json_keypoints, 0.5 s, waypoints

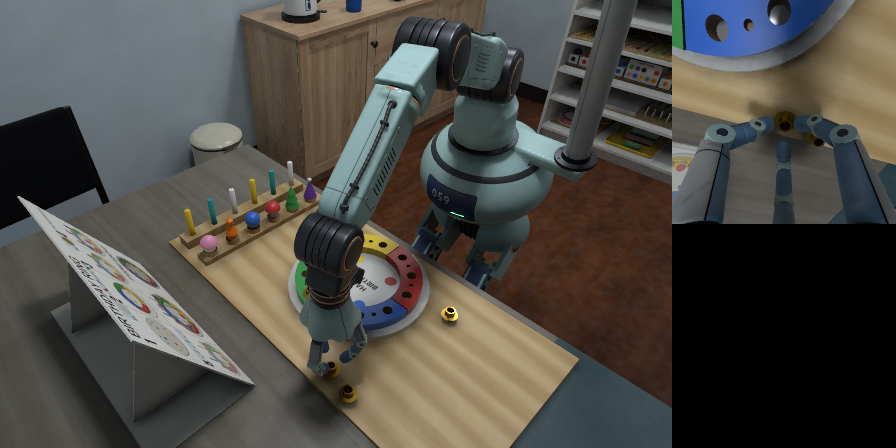R 599 154 58, 0 0 -100, 22 97 0, 28, tips 0 -22 147, 19 11 147, -19 11 146. Base. Camera 934 518 744, -54 -56 -63, -72 69 0
{"arm": {"points": [599.4, 154.8, 177.8, 593.7, 131.2, 57.9, 604.4, 177.7, 57.8], "thumb": [0.0, -21.9, 146.7], "index": [19.1, 10.9, 147.0], "middle": [-19.0, 10.6, 146.3]}, "base": [0.0, 0.0, 0.000]}

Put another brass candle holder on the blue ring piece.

{"arm": {"points": [599.7, 156.5, 169.9, 594.6, 133.3, 49.9, 605.3, 179.9, 50.0], "thumb": [0.0, -22.4, 146.9], "index": [19.2, 11.0, 147.0], "middle": [-19.5, 11.3, 146.4]}}
